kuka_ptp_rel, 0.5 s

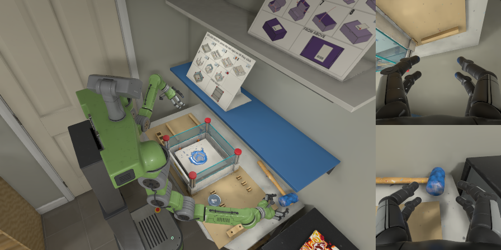R joints 38 2 27 63 68 -47 43, 653 -475 68, 94 -5 -33, -6 -100 -2, 76, tips 19 -46 146, 18 46 147, -18 46 146, -18 -46 146. L joints 41 -9 81 53 83 -128 -94, 542 402 234, 58 -27 -77, 42 91 -1, 74, tips 19 45 147, 18 -45 147, -18 -45 147, -18 45 147. Torso joints 685. Base. Camera -66 -707 1240, 37 61 -70, 86 -52 0

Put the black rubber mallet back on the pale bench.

R: PTP_REL {A1 2.71, A2 -7.40, A3 5.80, A4 7.55, A5 -1.09, A6 -6.76, A7 6.64}
L: PTP_REL {A1 -0.07, A2 0.11, A3 -0.09, A4 -0.05, A5 -0.09, A6 0.06, A7 -0.01}
L: GRIP(74.3)
